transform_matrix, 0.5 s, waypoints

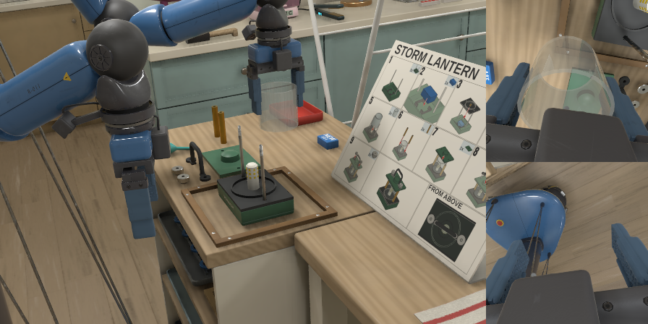R 312 -334 160, 1 0 -100, 0 -100 0, 94. L 557 56 163, 0 0 -100, -97 -25 0, 80. Base. Camera 403 -1068 539, 6 91 -40, 99 -10 -8
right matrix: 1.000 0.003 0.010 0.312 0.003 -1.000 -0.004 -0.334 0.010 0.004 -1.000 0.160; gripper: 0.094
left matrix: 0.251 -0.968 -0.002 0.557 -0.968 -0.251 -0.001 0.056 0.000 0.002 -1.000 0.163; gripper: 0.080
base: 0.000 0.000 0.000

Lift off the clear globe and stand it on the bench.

right matrix: 1.000 0.003 0.011 0.312 0.003 -1.000 -0.005 -0.334 0.011 0.005 -1.000 0.160
left matrix: 0.252 -0.968 0.001 0.556 -0.968 -0.252 0.004 0.238 -0.003 -0.002 -1.000 0.105; gripper: 0.069
